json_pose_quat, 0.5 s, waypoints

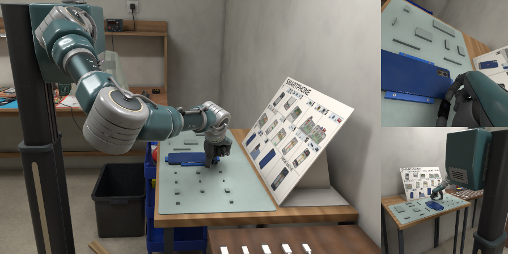R 457 -101 867, -4 5 -100, 40 92 3, 17, tips 17 24 107, 17 69 108, 6 44 66, -10 40 59, -21 40 53. Base. Camera 308 -979 1306, 9 94 -33, 100 -8 2
{"arm": {"position": [0.457, -0.101, 0.867], "rotation": [0.025, -0.201, -0.979, -0.019], "gripper": 0.017, "thumb": [0.017, 0.024, 0.107], "index": [0.017, 0.069, 0.108], "middle": [0.006, 0.044, 0.066], "ring": [-0.010, 0.040, 0.059], "little": [-0.021, 0.040, 0.053]}, "base": [0.000, 0.000, 0.000]}

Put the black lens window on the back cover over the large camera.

{"arm": {"position": [0.462, -0.047, 0.867], "rotation": [0.012, -0.556, -0.831, -0.028], "gripper": 0.003, "thumb": [0.017, 0.027, 0.105], "index": [0.018, 0.064, 0.107], "middle": [0.006, 0.045, 0.064], "ring": [-0.010, 0.042, 0.057], "little": [-0.021, 0.040, 0.052]}}
